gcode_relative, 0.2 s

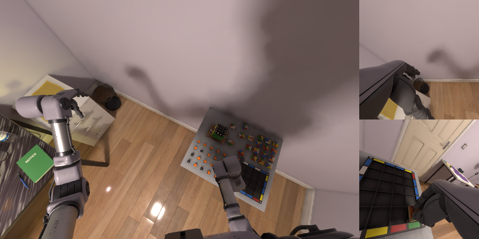R 120 -324 42, -2 -1 -100, -93 -36 2, 4, tips 15 36 124, 21 54 125, 5 56 125, -12 43 56, -28 40 50. L 592 424 338, 0 0 -100, -100 0 0, 96, tips 15 12 123, 26 -105 124, 5 -106 125, -16 -106 122, -40 -102 103. Base. Camera 215 -8 946, 36 -5 -93, -14 -99 0

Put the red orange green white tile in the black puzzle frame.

T1 G91 G1 X-0.4 Y-0.9 Z-5.3 A0.0 B0.0 C-1.0 S0.0
